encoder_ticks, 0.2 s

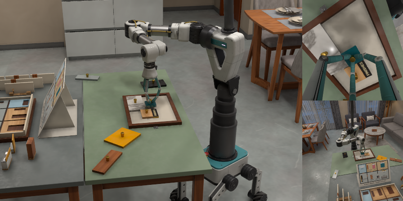R joints 98 54 -94 136 89 -87 -7, 453 -154 43, -1 2 -100, 1 100 2, 9, tips 0 -12 198, 9 6 198, -9 6 198. Torso joints 266. Base. Camera 1817 1578 1121, -56 -71 -44, -78 62 -1
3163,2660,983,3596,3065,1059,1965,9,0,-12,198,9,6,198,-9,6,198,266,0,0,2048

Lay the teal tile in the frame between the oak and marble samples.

3152,2661,977,3594,3051,1068,1965,0,0,-4,196,-2,-1,194,3,-1,193,266,0,0,2048
